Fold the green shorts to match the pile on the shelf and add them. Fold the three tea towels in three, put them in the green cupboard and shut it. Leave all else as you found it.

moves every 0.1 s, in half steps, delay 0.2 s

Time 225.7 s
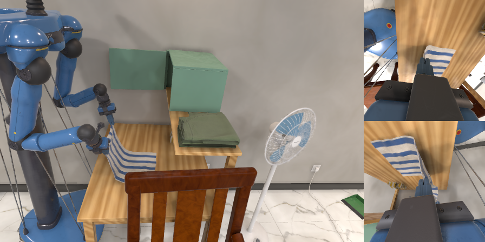C528 R420686492517582554402519501002e333658466 L410682560526597503596474510001e325659580

hold
hold
hold
hold
hold
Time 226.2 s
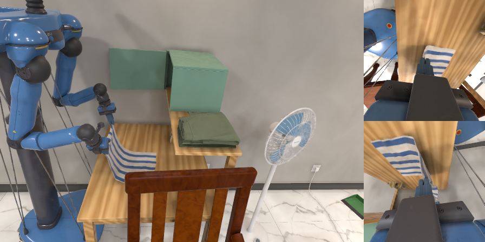C528 R420686492517582554402519502002e333657466 L410683560526597503596474510001e325657580

hold
R512492501500502498500 L512490501500500498500
R526482502502504496500 L526482502502500494500
R540474503501506492500 L542474503501500488500
R552466504501508488500 L554466502501500486500
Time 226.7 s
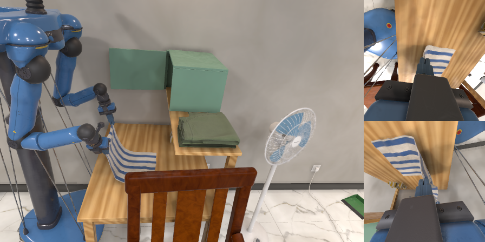C528 R421685492518582554402520502002e333657465 L411682560526596503596473510001e326658580

R556464504503508486500 L558462504503500484500
R556464504503508486500 L556462504503500484500
R556462504503508488500 L554460504501500484500
R556458504503508488500 L554458504501500484500
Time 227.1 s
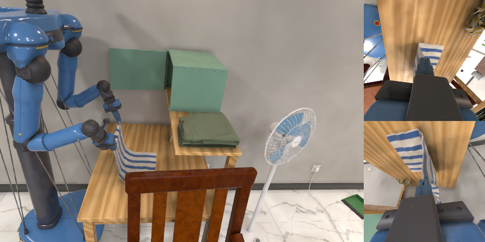C528 R433677493529579554405529509002e343660464 L424674561538592504592462510001e337661576

R561454505503510486500 L561452505503500484500
R565450507503510484500 L567446507503500482500
R569444507503510484500 L571442507503500482500
R571440507503510484500 L573440507502500480500
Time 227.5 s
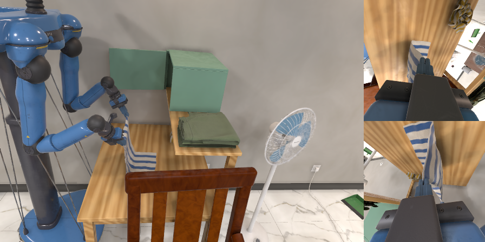C528 R445669494539575553408537515002e351662464 L435665562547588505587452509001e346662573

R571440509503512484500 L573438507502500480500
R571440509503512484500 L571438509502500480500
R571438507503510484500 L571438509502500480500
R569440507503510484500 L569438507503500482500
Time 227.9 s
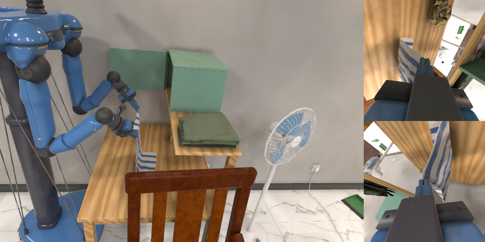C528 R460656496552569551415547523002e365663463 L451652563560580506580440508001e362663570

R563446507503510486500 L565442507501500482500
R557450506501508488500 L557450506501500484500
R548456504501506490500 L548456504501500488500
R544460505501506492500 L544460505501500490500
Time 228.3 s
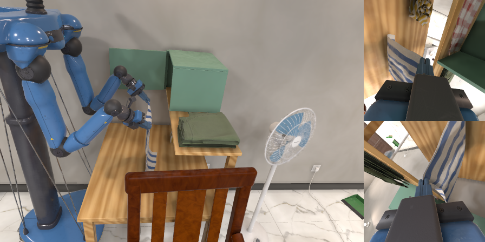C528 R476644498563561548423556530002e380662465 L466639565570571507570429508001e377660568

R542462505501506492500 L542462505501500490500
R542462505501506492500 L542462505501500490500
R542464503499506492500 L542460505501500490500
R540464503499504492500 L542462505501500492500
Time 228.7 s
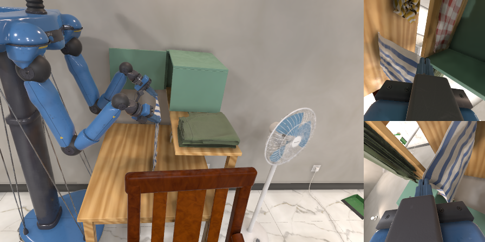C528 R486634499569556545428561534002e391659466 L477630566576565508564424507001e387657567

R532470504501504492500 L534470503502500494500
R522480504 L522478502502500494500
R510488501500502498500 L510488501
hold
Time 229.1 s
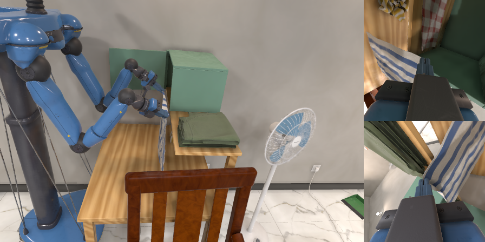C528 R495627500574552543433564537002e400656468 L486622567579560509560420506001e396653566

hold
hold
hold
hold
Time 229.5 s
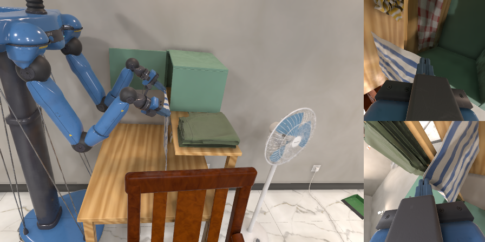C528 R496626500574552542434565537002e401656468 L488620567580559509559419506001e397653566

hold
hold
hold
hold
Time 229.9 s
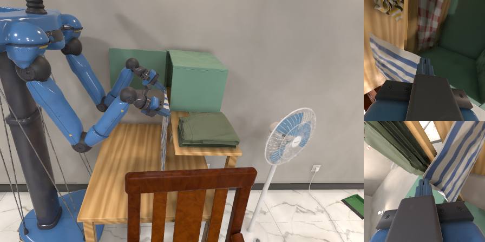C528 R497626500574552542434565537002e401656468 L488620567580559509559419506001e397653566

hold
hold
hold
hold
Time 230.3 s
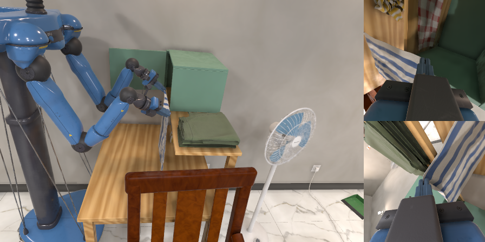C528 R496626500574552542434565537002e401656468 L488620567580559509559419506001e397653566

hold
hold
hold
hold
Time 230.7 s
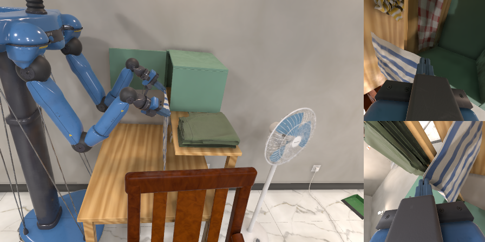C528 R496626500574552542434565537002e401656468 L488620567580559509559419506001e397653566

hold
hold
hold
hold
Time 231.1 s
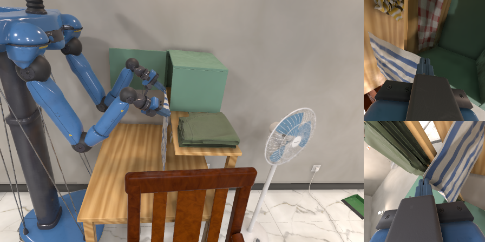C528 R496626500574552542434565537002e401656468 L488620567580559509559419506001e397653566

hold
hold
hold
hold
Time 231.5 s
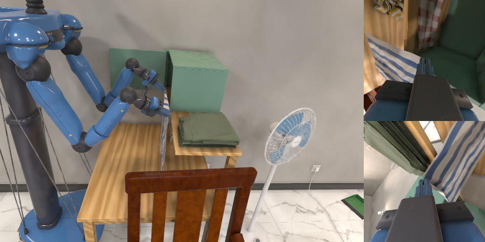C528 R496626500574552542434565537002e401656468 L488620567580559509559419506001e397653566

hold
hold
hold
hold
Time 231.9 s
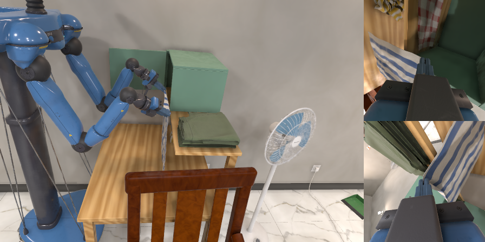C528 R496626500574552542434565537002e401656468 L488620567580559509559419506001e397653566

hold
R498500500 L498500500
R492508499 L492506501498500502500
R484516499500498502500 L484514499498500504500
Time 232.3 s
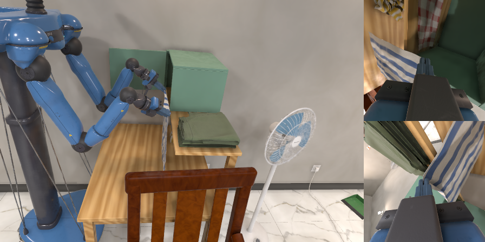C528 R496626500574552542434565537002e401656468 L488620567580559509559419506001e397653566

R472522498500496506500 L474522498500500506500
R464530495499494508500 L466530497501500508500
R460534495499494508500 L460536495499500508500
R458538495499494508500 L455538493499500510500
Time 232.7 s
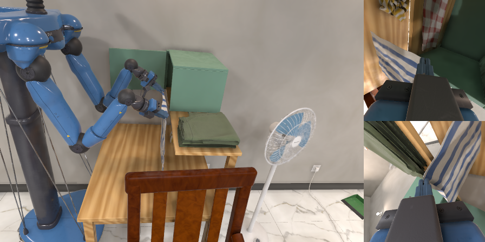C528 R493629500573553544432563536002e397657467 L484624567578561508561421506001e394654567

R452542496499494508500 L451542494499500512500
R447546494499494510500 L450548496499500512500
R447546494499492512500 L448548496499500512500
R447548494499492512500 L445548494497500514500
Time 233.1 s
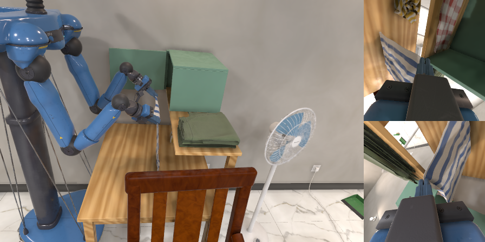C528 R483638498567558546426559532002e388660466 L475632566573567508567426507001e385658567

R445548494499494510500 L445548494497500514500
R445548494499494510500 L447550494499500512500
R445548494499492512500 L445550494499500514500
R445550494499490512500 L443552494499500516500
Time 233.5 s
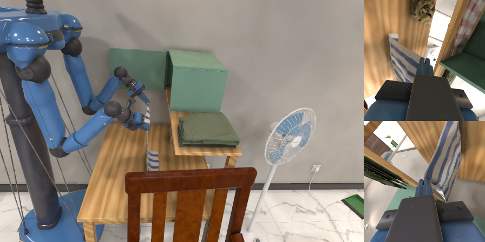C528 R471648497559564549420553528002e376662464 L463643565566574507574433508001e373661568

R443552494497490514500 L445552494499500516500
R443552494497490516500 L445554494497500516500
R443552494497490516500 L443554494497500516500
R443552494497490514500 L443554494499500518500
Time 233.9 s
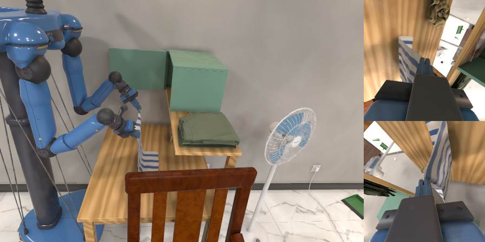C528 R459660496550570552414546521002e363663463 L450655563558581507581442508001e360663570

R443552494497490514500 L443554494497500518500
R443552494497490516500 L443554494497500518500
R447550494497490514500 L447550494497500516500
R449548494497492512500 L449548494499500514500
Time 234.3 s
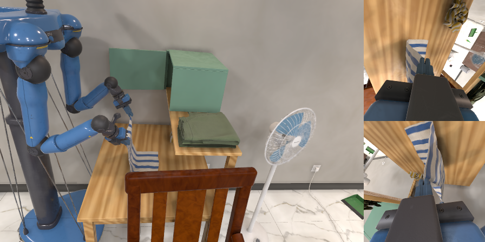C528 R445673494536576554407534513002e350662464 L436669562545589505588454510001e344662573

R451544494497494510500 L452548496499500514500
R453542493497494510500 L454546495499500514500
R454542495497494510500 L454544495497500514500
R456542495497494510500 L454542495497500514500
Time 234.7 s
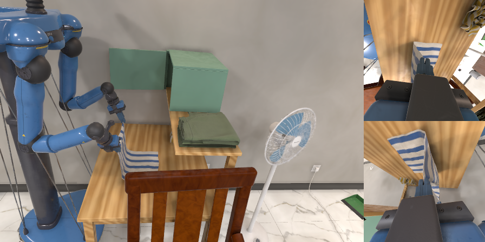C528 R435682493527580554404527507002e343660464 L426679561536593504593463510001e336661576

R460538495497494508500 L458538495499500514500
R462534495497494508500 L464534495499500512500
R468530496497496508500 L468530496499500508500
R474526496496496506500 L472526496498500506500
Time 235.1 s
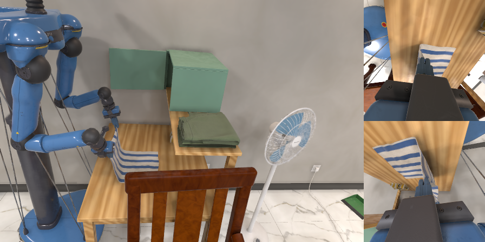C528 R425691492518582554402520502002e336658465 L416688560526596503596474510001e328659578

R476522498496496504500 L474524496
R476520498496498504500 L474522498500500504500
R480516498496498504500 L478518500500500506500
R486512497 L486512499
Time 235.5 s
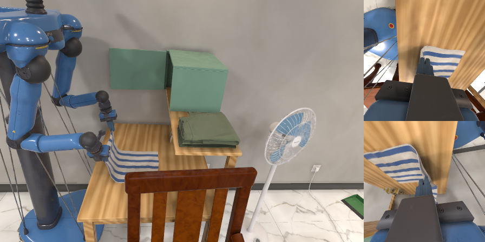C528 R418698491513585552401515499002e332656465 L410694559522598502597478511001e323656581

R492508499498498502500 L494506498
hold
L500500500
hold
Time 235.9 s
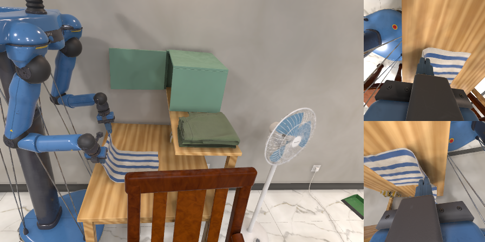C528 R415701491510586550401513497002e329655465 L406697559519598502598481511001e321655583

R500498500
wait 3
R506504500500506502500 L508502499
R514508499498512504500 L516508499
R520514499496518504500 L526514498500500498500
